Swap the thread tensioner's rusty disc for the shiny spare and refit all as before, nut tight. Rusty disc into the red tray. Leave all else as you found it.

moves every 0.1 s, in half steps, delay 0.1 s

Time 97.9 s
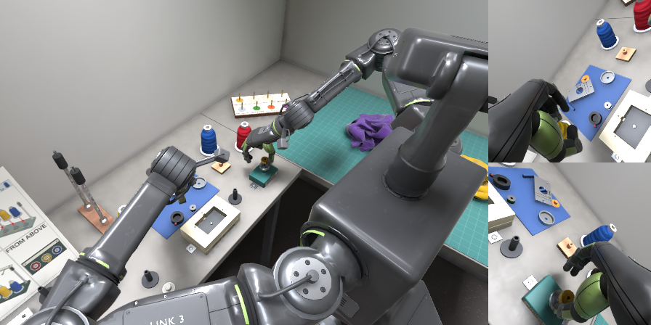C546 R518673418501600500405501530051t515508625i524574625m507574625r490540566l478539559e603592444 L467646364500600500545500411012t517472606i517434607m507457574r490460566l478460559e451604269

R481498509499474502500t502512500e500502500
R489498516500476500500t498513499e506504502
R499500518500476500500t495510499e512504501
R509500519500474500500t493504499e522508502
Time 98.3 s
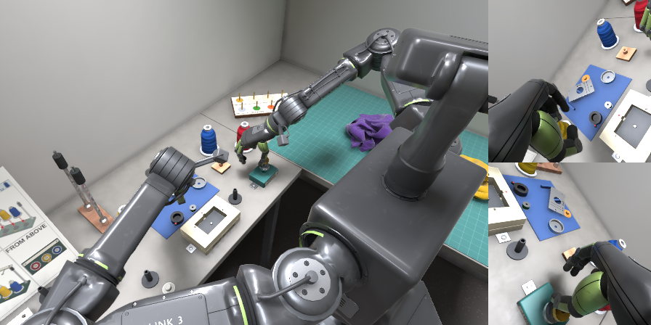C546 R514672419501600500401501512037t524522624i524574625m507574625r490540566l478539559e602592444 L467646364500600500545500411012t517472606i517434607m507457574r490460566l478460559e451604269

R517500515500474500500t491499500e528514504
R523500508500474500500t491494501e532520505
R524502502500480500500t493490502e526518503
Rt496488502
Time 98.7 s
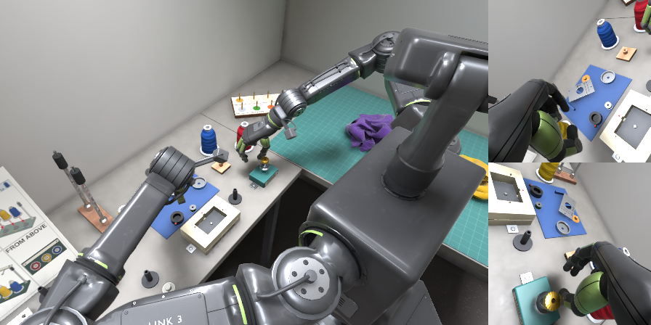C546 R517672422500600500400500492031t511528623i524574625m507574625r490540566l478539559e609595445 L467646365500600500545500411012t517472606i517434607m507457574r490460566l478460559e451604269

Rt500488502
Rt502492501
Rt504495500
Rt505497500
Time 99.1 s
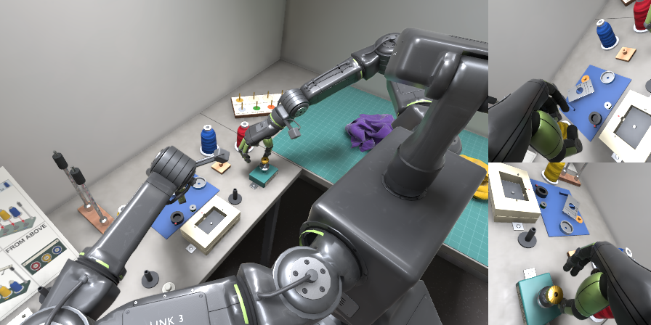C546 R518672421500600500400500491043t510516624i524574625m507574625r490540566l478539559e609596445 L467646365500600500545500411012t517472606i517434607m507457574r490460566l478460559e451604269

R503498497500498500500t505499500
R511498491498490499500t506500500
R517498482498480499500t506501500
R516498473500476500500t507502500
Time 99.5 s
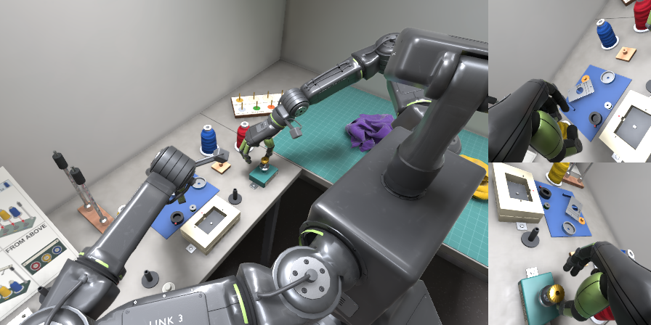C546 R520673420501600500401501484045t512514624i524574625m507574625r490540566l478539559e610596445 L467646365500600500545500411012t517472606i517434607m507457574r490460566l478460559e451604269

R508498469499476502500t507504500
R498496470499474502500t506506500
R490496475500474500500t504508500
R484498481500474500500t500508500
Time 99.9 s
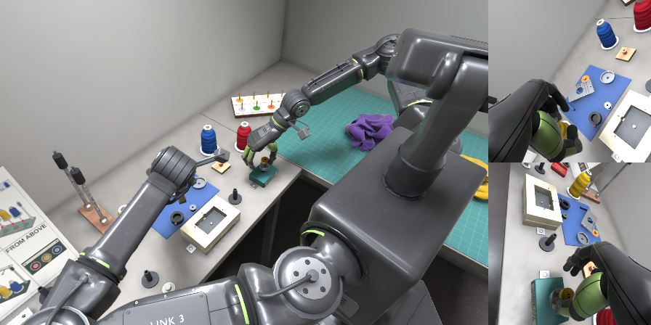C546 R520673415500600500405500468046t519514625i524574625m507574625r490540566l478539559e610596445 L467646365500600500545500411012t517472606i517434607m507457574r490460566l478460559e451604269

R481498486500474500500t498509500
R482498497500474500500t496507499
R486498506499474502500t494504499
R492498512499474502500t493500500
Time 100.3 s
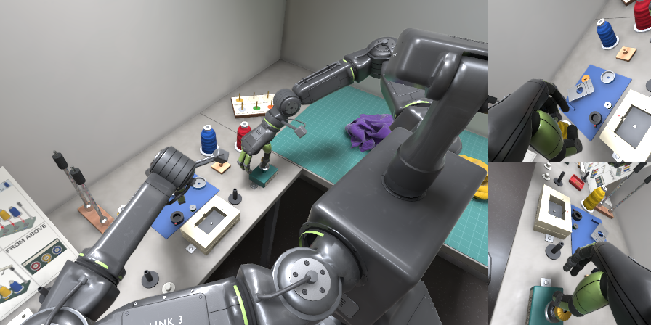C546 R516673413500600500414500449034t521526624i524574625m507574625r490540566l478539559e604600445 L467646364500600500545500411012t517472606i517434607m507457574r490460566l478460559e451604269

R500500516500474500500t492497500
R509502519500474500500t493493501
R519502515500474500500t494490501e506514502
R526502509500474500500t497488501e512508501
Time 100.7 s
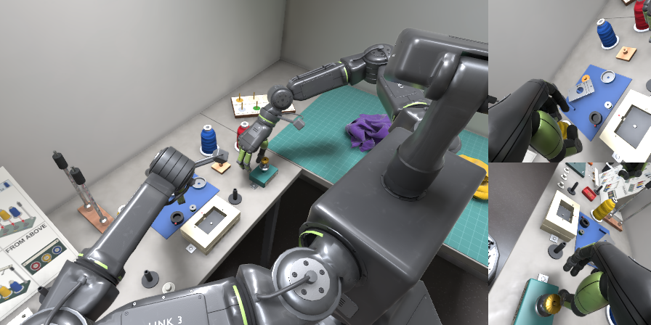C546 R517673416500600500425500434032t511528623i524574625m507574625r490540566l478539559e604604446 L467646364500600500545500411012t517472606i517434607m507457574r490460566l478460559e451604269

R531500502500474500500t501488501
R531500492500474500500t504491501
R529498483500474500500t507495501
R521498477498474499500t508499501
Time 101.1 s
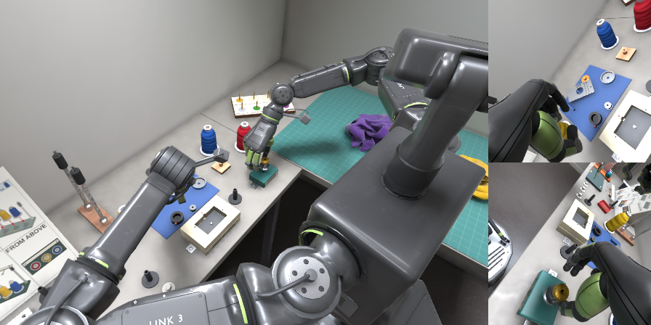C546 R522673415500600501439501421047t510512624i524574625m507574625r490540566l478539559e606606446 L467646365500600500545500411012t517472606i517434607m507457574r490460566l478460559e451604269

R512498472498474499500t507503501
R501498473500476500500t504506500
R496498476500476500500t502509500
R488498484500474500500t499510500
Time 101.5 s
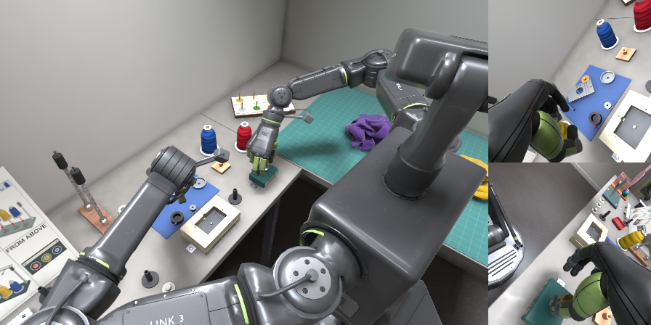C546 R524673411500600500452500412048t520511625i524574625m507574625r490540566l478539559e604607446 L467646365500600500545500411012t517472606i517434607m507457574r490460566l478460559e451604269

R484498491500474500500t496510499
R481498501499474502500t493508499e464500496
R482498512499474502500t491505499
R490500520502474501500t489500500
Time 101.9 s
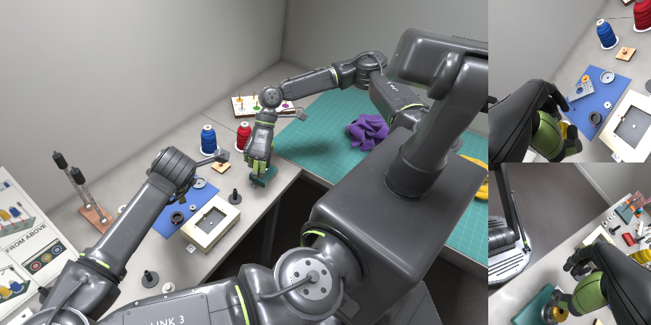C546 R521673409501600499469500405033t524526624i524574625m507574625r490540566l478539559e597608445 L467646364500600500545500411012t517472606i517434607m507457574r490460566l478460559e451604269

R499502525502474501500t488493501
R512504526500474500500t491488501
R518502526500476500500t495486502
R512500526500484500500t500487501
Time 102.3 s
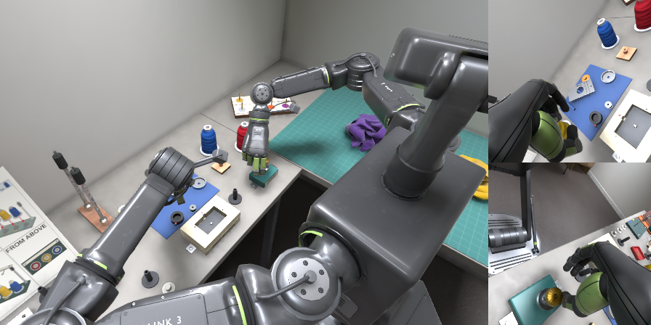C546 R521673413500600500487500401035t508525623i524574625m507574625r490540566l478539559e593609445 L467646364500600500545500411012t517472606i517434607m507457574r490460566l478460559e451604269

R498498522t504492501
R486498506t505498500
R482498491t505502500
R487498488t504504500
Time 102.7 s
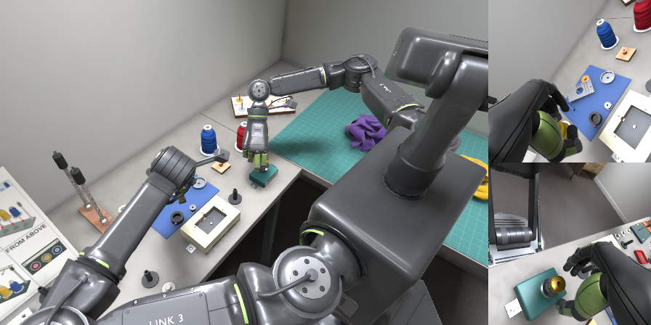C546 R520673416500600500492500400044t512516624i524574625m507574625r490540566l478539559e591610444 L467646365500600500545500411012t517472606i517434607m507457574r490460566l478460559e451604269

hold
hold
hold
hold
R514498508t500504500i500496500m500495500
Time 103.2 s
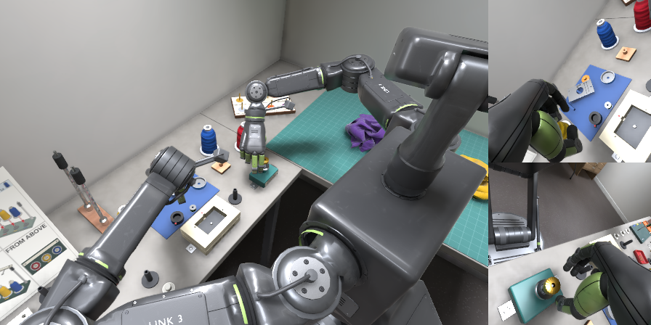C546 R519673415500600500492500400040t515519624i524574625m507574625r490540566l478539559e589610444 L467646365500600500545500411012t517472606i517434607m507457574r490460566l478460559e451604269

R525498515t500510500i500490500m500489500e521494506
R531496517t500511500i500489500m500488500e526492505
R529496514t500511500i500488500m500489500
R520496510t501501499i499501500m500501499
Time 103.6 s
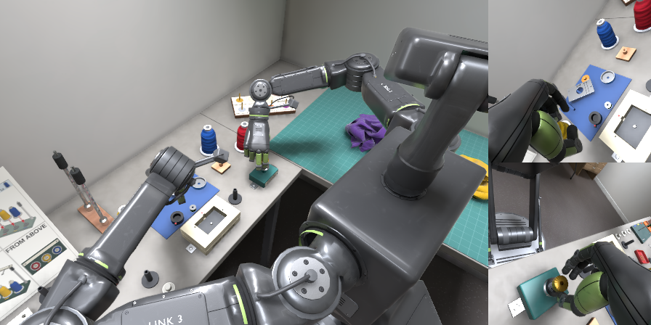C546 R522673417500600500492500400024t514526624i524566625m507565626r490540566l478539559e593609445 L467646364500600500545500411012t517472606i517434607m507457574r490460566l478460559e451604269

Rt502507497i499500499m499500498r500501498l501500498
Rt503514495i498496497m499495496r500500497
Rt501509497i499497498m500495497r500500497l501500497
Rt501510498i499496499m500494498r500500497
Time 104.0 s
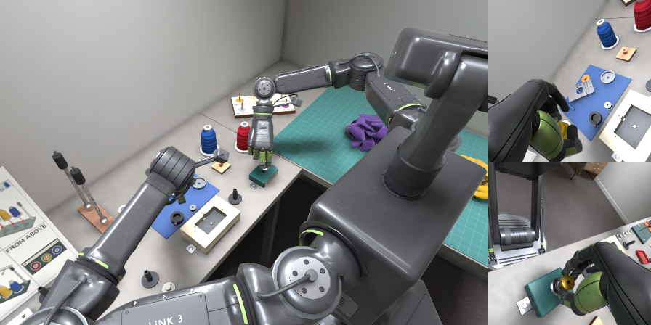C546 R525673419500600500492500400018t515531623i523564624m506563624r490540564l479539558e595609445 L467646364500600500545500411012t517472606i517434607m507457574r490460566l478460559e451604269

R501498498500502500500t500511497i500495499r500500497l501500498
R502498499500510500500t500513497i500492499m500492498r500500497l500500498
R502498499500522500500t500514496i499492498m500491497r500500497l500500498
R502498499500538500500t501515496i499492498l500500498
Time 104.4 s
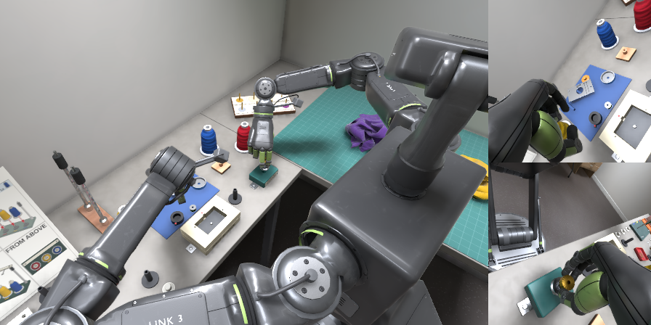C546 R525673419501600500484500401017t514530623i524562625m506562624r490540560l479540555e597609445 L467646364500600500545500411012t517472606i517434607m507457574r490460566l478460559e451604269

R502498499500550500500m500491497r500501497l500501498
R501498498500554500500l500501498e545488502
R501498498500554500500t504517495m499490497
R501498498502554501500t505520493i498492497m499488495r500501499l500501499
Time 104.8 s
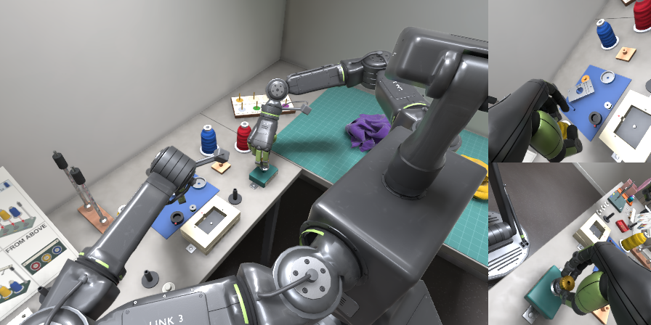C546 R525673419501600500449500414017t512530624i524561625m507562625r490541557l478540552e606608446 L467646365500600500545500411012t517472606i517434607m507457574r490460566l478460559e451604269

R501498498502552501500t506523492i498491497m499487495l500501499
R501498498499540502500t506524491i498490496m499487494r500501499e523486498
R500498500499526502500i498490497r499501499
R500498500500520500500t507524492
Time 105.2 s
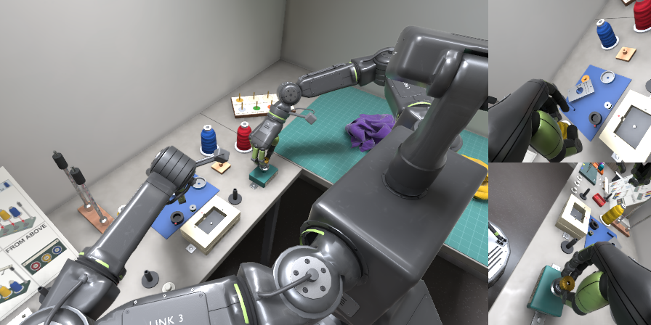C546 R525673419500600500426500433016t511531623i524561624m506562625r490542556l478541551e612605446 L467646365500600500545500411012t517472606i517434607m507457574r490460566l478460559e451603269

R500498500500518500500
R501498498500496500500
hold
Rt508524491r500501500
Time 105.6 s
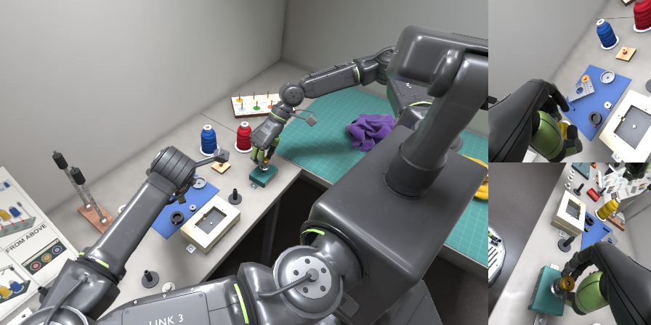C546 R525673419500600500425500434016t512530624i524561625m506562625r490542556l478542551e612605446 L467646365500600500545500411012t517472606i517434607m507457574r490460566l478460559e451603269

hold
hold
R501498498500512500500
R501498498500524500500
R501498498502532501500
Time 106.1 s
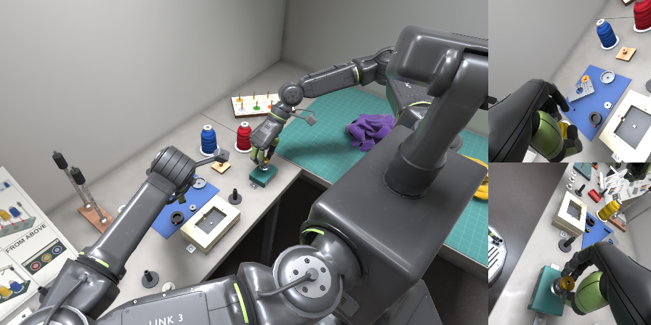C546 R525673419500600499421500438016t512530624i524561625m506562625r490543556l478542551e614604445 L467646365500600500545500411012t517472606i517434607m507457574r490460566l478460559e451603269

R501500498502538501500e513476497
R502500501500540500500
R500498500500538500500
R500498500500534500500t510524491i498490496
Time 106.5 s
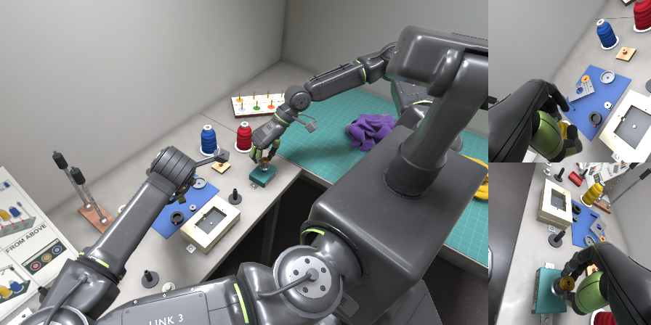C546 R525673419500600500409500458016t511531623i524561625m506562625r490543556l478542551e615601445 L467646364500600500545500411012t517472606i517434607m507457574r490460566l478460559e451603269

R501498498500530500500
R502498494500518500500i497488495m500491496e496488499
R502498494
hold
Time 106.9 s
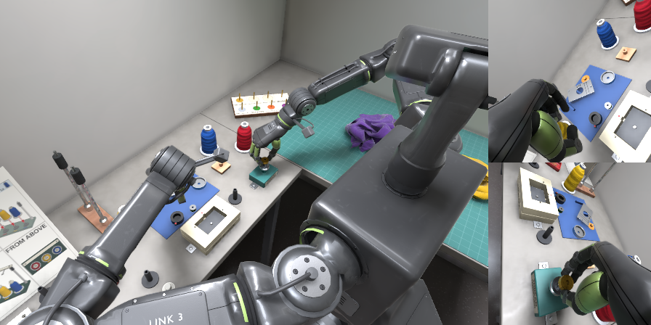C546 R525673419499600500403499476015t511531623i523562625m505560624r490543556l478542551e616597445 L467646365500600500545500411012t517472606i517434607m507457574r490460566l478460559e451603269

hold
R503498497499514498500t511525491i498486495m500490496
R503498497501530498500t512526490
R503500497501540498500
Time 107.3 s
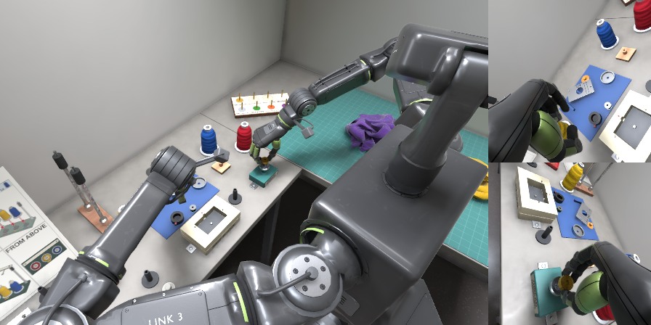C546 R525673419500600500401500483015t511531623i523562625m506560624r490543556l478542551e616598445 L467646365500600500545500411012t517472606i517434607m507457574r490460566l478460559e451603269

R503500497500546500500i498485495
R503498497500548500500
R502498492500548500500t512525490i498483494m500495498
R501498490500548500500
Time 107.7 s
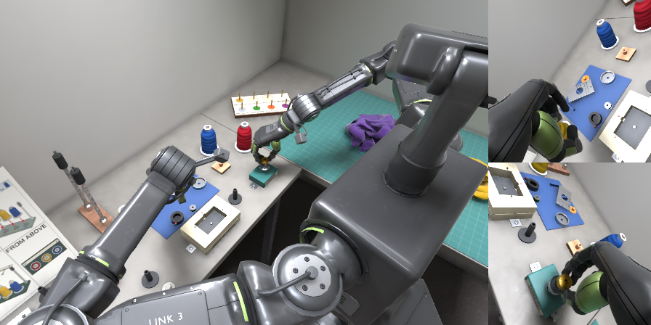C546 R525673420500600500401500515010t511534623i523563625m506554622r490543556l478542551e616601445 L467646365500600500545500411012t517472606i517434607m507457574r490460566l478460559e451603269

R499496489500548500500t513523491i497481493m500499500e472508505
R497496489500546500500e464504505
R497496487500540500500e460508502
R495496486500526500500t508525490i499484495m500493497e472504503
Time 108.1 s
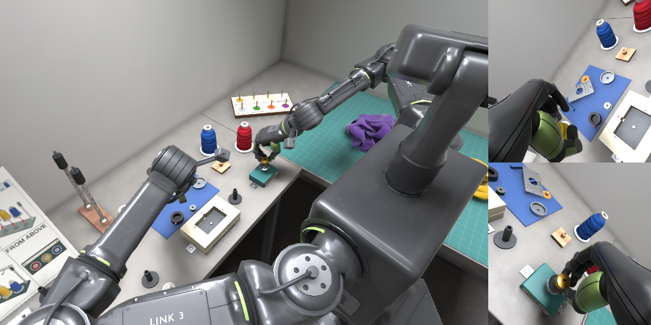C546 R526673421499600500412499548007t509536622i522562625m506553622r490543556l478542551e610603446 L467646365500600500545500411012t517472606i517434607m507457574r490460566l478460559e451603269

hold
hold
Rt511520493i497485495
R499498496500500500500t511517495i497486496m500495499
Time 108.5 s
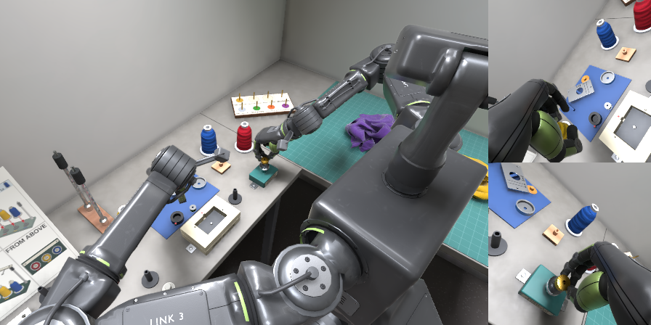C546 R525673421499600501416499555000t506540621i524560625m506551622r490543556l478542551e609603446 L467646365500600500545500411012t517472606i517434607m507457574r490460566l478460559e451603269

hold
R500498494t511518494i498485495m499493498
Rt510518493m499492497
hold
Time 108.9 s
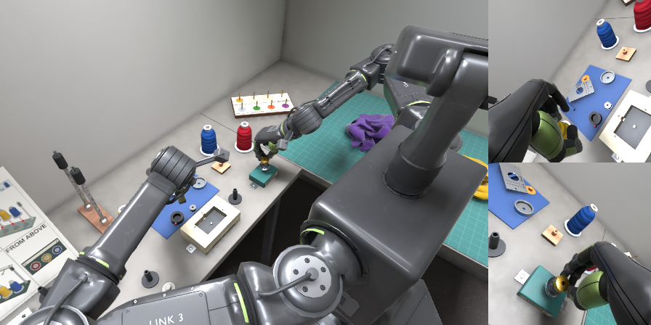C546 R525673421499600501417498555000t506541622i524559626m506552623r490543556l478542551e610603446 L467646365500600500545500411012t517472606i517434607m507457574r490460566l478460559e451603269

R501498498500500500500t511519493i497486495m499492496
hold
Ri496486495
hold
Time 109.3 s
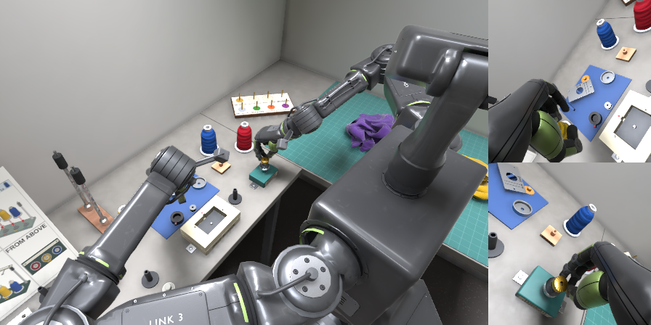C546 R525673422498600501417497556000t508543622i525556625m505552624r490543556l478542551e610604446 L467646365500600500545500411012t517472606i517434607m507457574r490460566l478460559e451603269

Rt508514493
Rm500490495
hold
Rt507507496i499493497m500493497r500500501
Rt505492501i500503500m501504500r500498503l500499501
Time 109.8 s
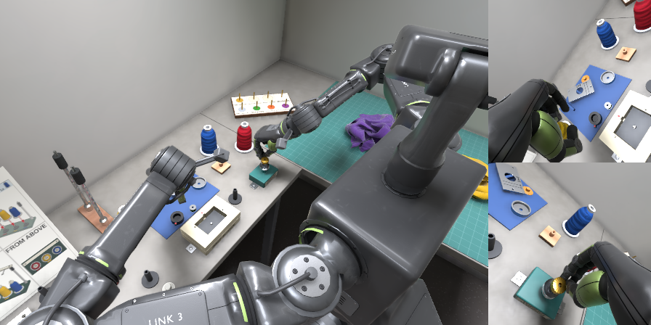C546 R525672422498600502417497556000t512549619i523554625m504554625r490543556l478542551e610603446 L467646365500600500545500411012t517472606i517434607m507457574r490460566l478460559e451603269

Rt504476504i501513501m500515501r500499505l501498506
Rt504472505i501514501m500518502r500498508l501498505
Rt505468506i501513500m501513501
Rt506467507r500499504l500500502
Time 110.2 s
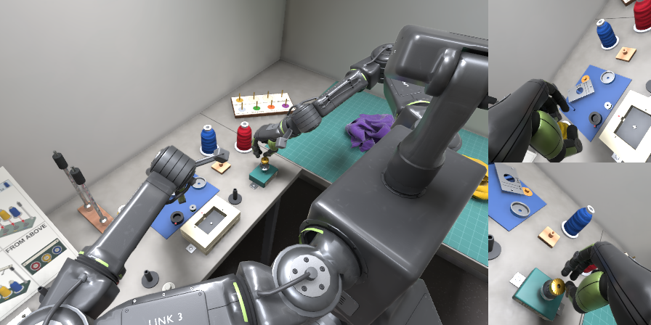C546 R524672423497600502417497556015t511540619i524567625m505571627r490540564l479539556e610603446 L467646365500600500545500411012t517472606i517434607m507457574r490460566l478460559e451603269

Rt508468506i500503500m501500499r500500502l500500502
Rt505488502
Rt500505500l500500502
Rt498511500
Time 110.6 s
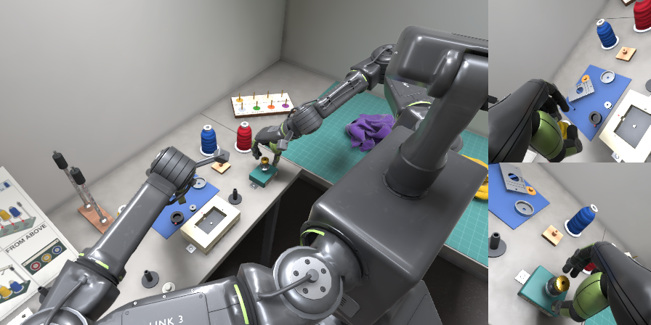C546 R525673421498600501417498555045t518511625i524571625m506571626r490540566l478539558e610604446 L467646364500600500545500411012t517472606i517434607m507457574r490460566l478460559e452603269

Rt498510499l501500501
R502498499t498506500m501499500
R502498492t499503500
R500496484499498498500
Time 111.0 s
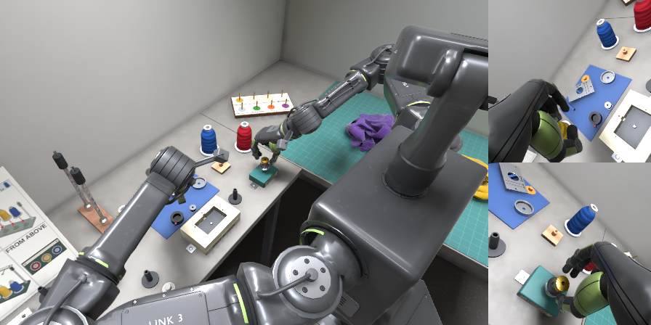C546 R525673421499600501417498555033t515522625i524571625m506571626r490540566l479539559e609604446 L467646365500600500545500411012t517472606i517434607m507457574r490460566l478460559e451603269

R500496484
R501498490498498499500
hold
R502498501
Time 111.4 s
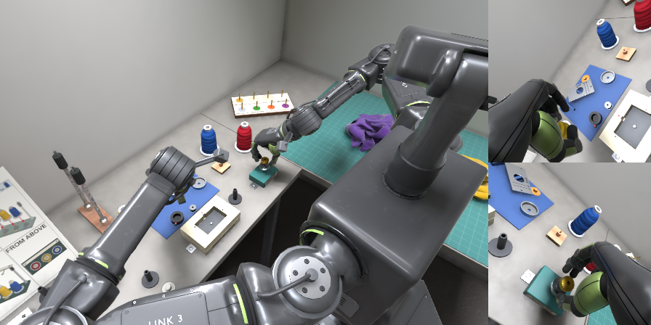C546 R525673418500600500416500554033t515523625i524571625m507571626r490540566l479539559e608604446 L467646364500600500545500411012t517472606i517434607m507457574r490460566l478460559e451603269

Rt500501500i500499500m500498500
Rt500512500i500488500m500488500
Rt500505499i499497500m500497499
Rt501515496i499493498m499493497r500500497l500500498
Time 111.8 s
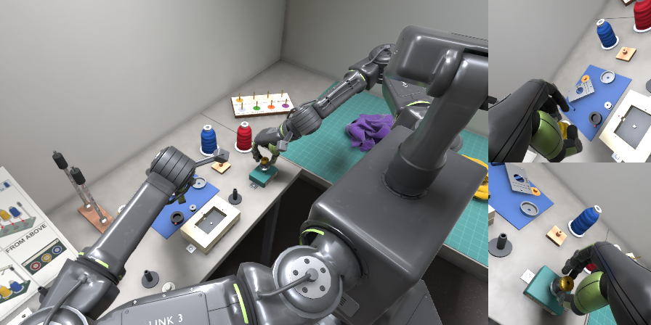C546 R525673418500600500416500554021t515528625i524564626m507564626r490540566l479539559e608603446 L467646365500600500545500411012t517472606i517434607m507457574r490460566l478460559e451603269

Rt500503499i500498499m500497499r501500500l500499500
Rt501513497i499492499m500492499r500500499l500500499
Rt502522493i498488497m499488496r500500497l500501498
Rt503529489i498486496m499486494l501500497
Rl501501497
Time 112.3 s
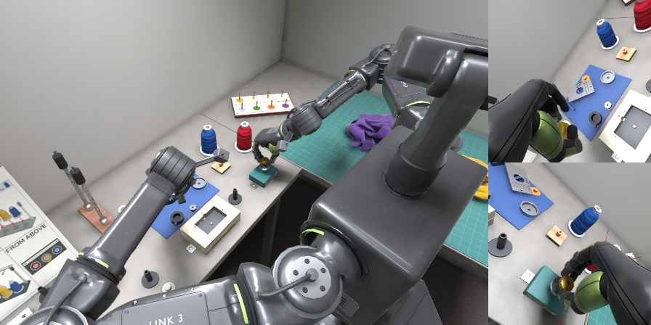C546 R525673419500600500416500554018t515529624i523562625m506562625r490540564l479539558e608603446 L467646365500600500545500411012t517472606i517434607m507457574r490460566l478460559e451603269

Rt504529489r500500497l501501498
Rl500500498
Rr500500497l500500498
hold
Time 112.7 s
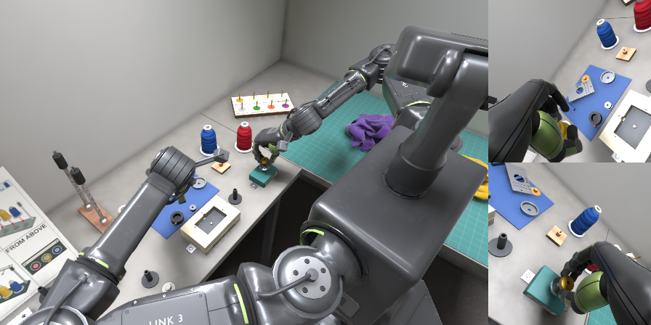C546 R525673418500600500416500554016t514530624i524561625m506562625r490540560l479540554e608603446 L467646365500600500545500411012t517472606i517434607m507457574r490460566l478460559e451603269

Rt505528489r500501497l500501498
hold
hold
Rr499501499l500501499
R500498500500506500500
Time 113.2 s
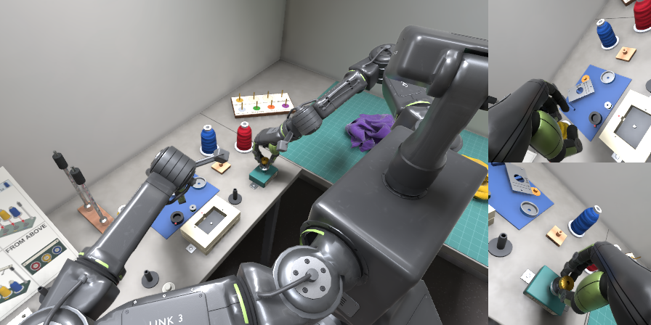C546 R525673418500600500416500554016t515530624i524561625m506562625r490541557l478541552e608603446 L467646365500600500545500411012t517472606i517434607m507457574r490460566l478460559e451603269

R500498500500516500500
R502496501502524501500i497487495r500502499
R502496501502530501500
R500498500501528498500
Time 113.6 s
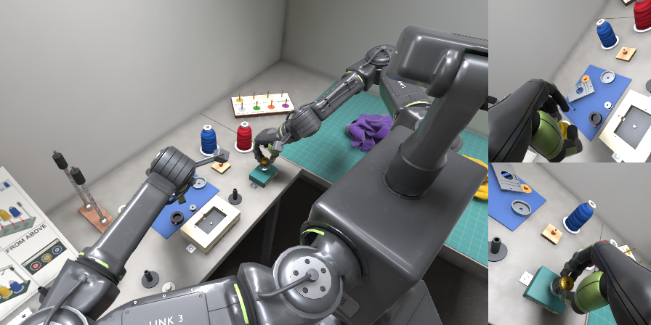C546 R525673418499600500425499566016t513530624i524561625m506562625r490543556l478542551e604604446 L467646364500600500545500411012t517472606i517434607m507457574r490460566l478460559e451603269

R500498500500520500500e477494500
R502496501500514500500t508528489
R502496501500512500500
R500498500500510500500
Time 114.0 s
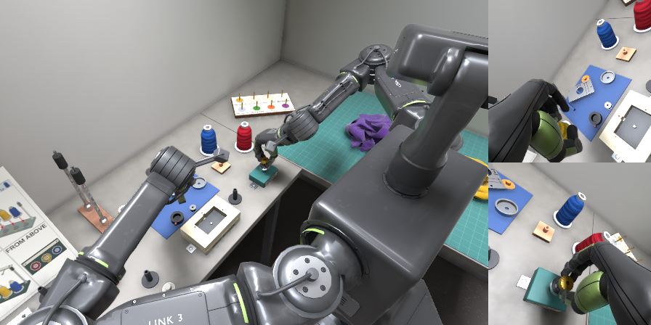C546 R525673418500600500434500575016t515530624i524561625m506561625r490543556l478542551e601604445 L467646365500600500545500411012t517472606i517434607m507457574r490460566l478460559e451603269

R500498500500510500500
R502498501500516500500
R502498501500526500500
R502498501501530498500
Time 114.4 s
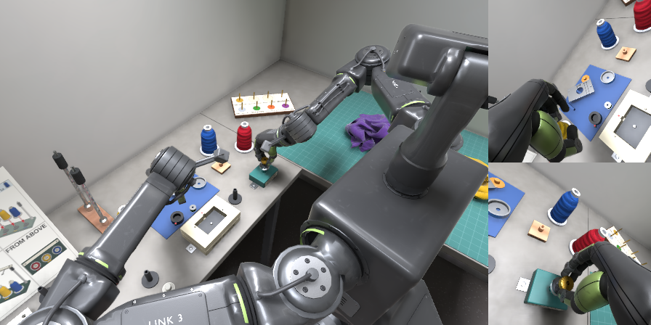C546 R525673418499600500443500582016t514530624i524561625m506561625r490543556l478542551e597605445 L467646364500600500545500411012t517472606i517434607m507457574r490460566l478460559e451603269

R502498501502528499500
R502498501502520501500
hold
Rt509528489m499487494
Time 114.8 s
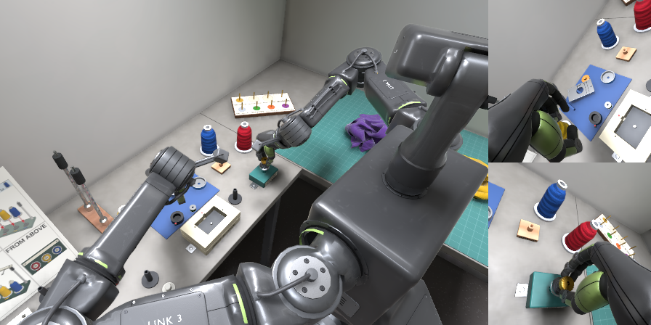C546 R525673418500600500456500590016t512530624i524560625m506561625r490543556l478542551e593606444 L467646364500600500545500411012t517472606i517434607m507457574r490460566l478460559e451603269

hold
Rt510527490i498488496
Rt505513496i499494498m500494497
Rt500499500i500501500m501500500
Rt500498500i500503500m500502500
Rt500496500i500505500m500504500
Rt501490500i500512500m500512500r500498502l500499502
